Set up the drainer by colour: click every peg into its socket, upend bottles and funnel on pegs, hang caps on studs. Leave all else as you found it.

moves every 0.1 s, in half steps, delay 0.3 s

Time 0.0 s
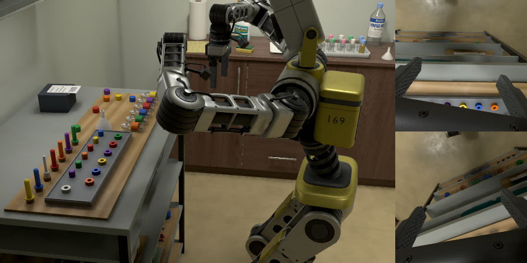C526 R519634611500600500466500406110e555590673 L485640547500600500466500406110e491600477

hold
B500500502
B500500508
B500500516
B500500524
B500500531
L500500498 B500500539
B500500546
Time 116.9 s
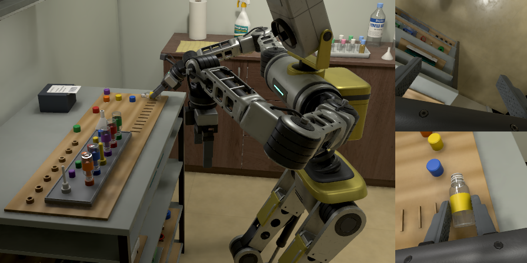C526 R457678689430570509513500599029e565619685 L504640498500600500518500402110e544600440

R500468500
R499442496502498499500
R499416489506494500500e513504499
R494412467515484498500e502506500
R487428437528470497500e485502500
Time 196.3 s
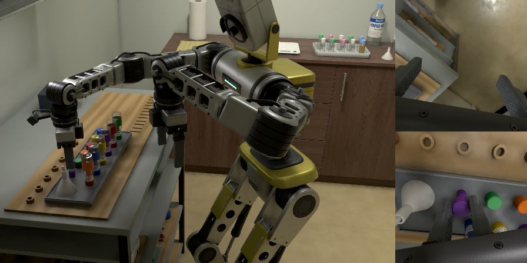C526 R412669533500600500478500598024e448618596 L484640498500600500539500408110e536600449

R500520500
R500526500
R500524500
R500520500
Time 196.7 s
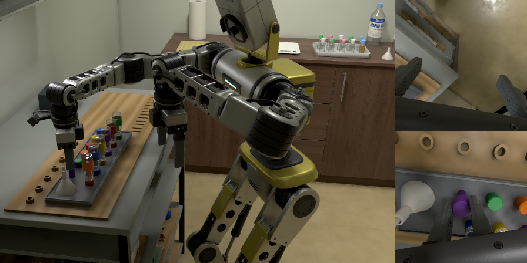C526 R412670533500600500478500598024e448619596 L484640497500600500539500408110e536600449

R500518500
hold
hold
R500500500
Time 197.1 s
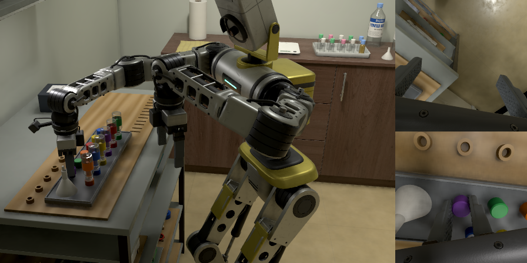C526 R412675533500600500479500598024e448621596 L484640497500600500539500408110e536600449

hold
R500500500500500500510
hold
hold
hold
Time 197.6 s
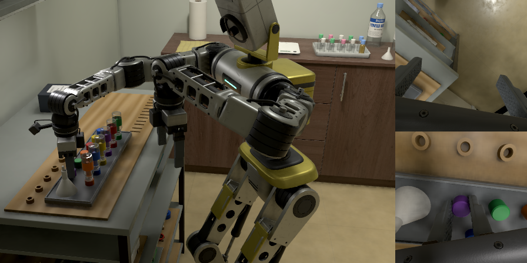C526 R412676533500600500478500598029e448622596 L484640497500600500539500408110e536600449

R500484500
R500464500500500500504
R500440500
R500424500500500500514
R500414500
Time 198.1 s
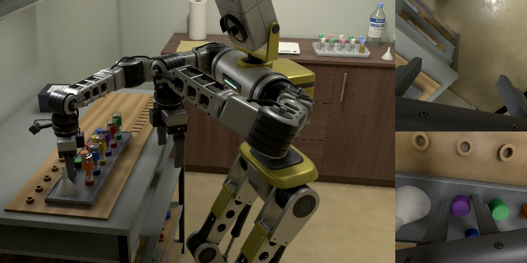C526 R412675533500600500478500598034e448621596 L484640497500600500539500408110e536600449

R502414500500500500513
R502422500
R500434500500500500505
R500452500
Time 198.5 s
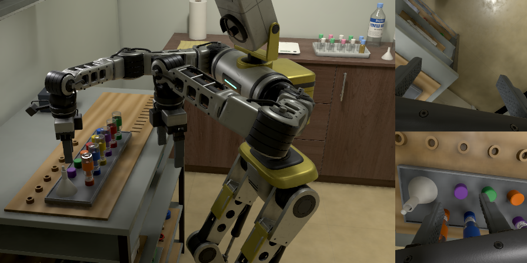C526 R412662533500600500478500598052e448614595 L484640497500600500539500408110e536600449

R500470500
R500486500
hold
hold
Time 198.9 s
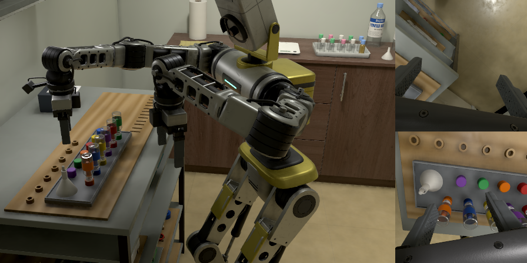C526 R412645533500600500478500598070e450606593 L484640497500600500539500408110e536600449

hold
hold
hold
hold
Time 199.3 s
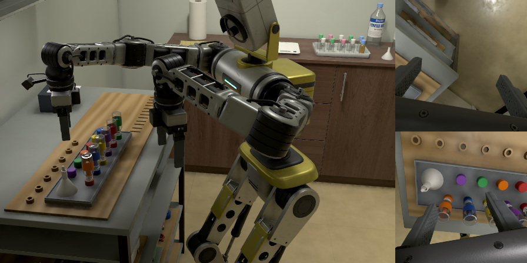C526 R412644533500600500478500598070e450605592 L484640497500600500539500408110e536600449

hold
hold
hold
hold
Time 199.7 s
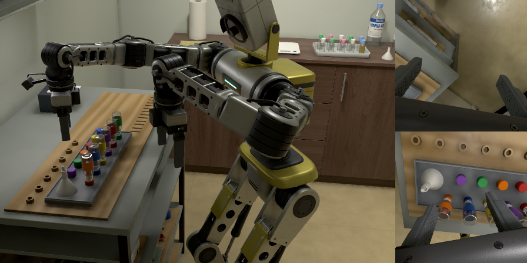C526 R412644533500600500478500598070e450605592 L484640497500600500539500408110e536600449

hold
hold
hold
hold
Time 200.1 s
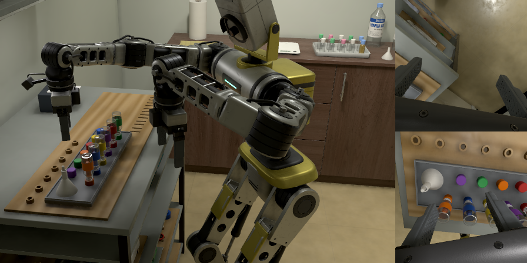C526 R412644533500600500478500598070e450605592 L484640497500600500539500408110e536600449

done
